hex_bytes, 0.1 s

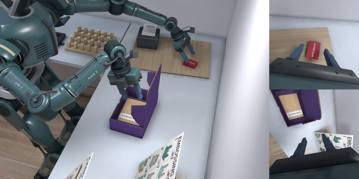R 7 874 835, 29 95 -10, 90 -31 -31, 52. L 321 1108 1361, 55 78 -30, -48 1 -87, 70. Base. Camera 1170, 1 71 71, 100 -2 0

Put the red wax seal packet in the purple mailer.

8008008008008008008657B78018797EF8018165D9800800800
